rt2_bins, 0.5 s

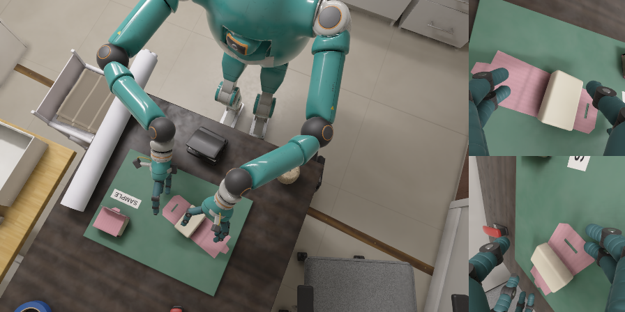R 711 -87 915, 72 12 -68, -66 -19 -73, 88, tips 0 -53 145, 12 52 147, -12 53 147. L 753 67 922, 59 -27 -76, -4 -95 31, 90, tips 0 56 146, 12 -52 146, -12 -52 147. Base. Camera 774 167 1919, -26 -8 -96, -33 94 1

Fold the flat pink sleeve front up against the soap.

0 128 128 128 128 128 128 76 128 128 128 128 128 128 128 128 128 139 157 131 81 150 172 76 128 128 128 128 128 128 128 128 128 128 128 128
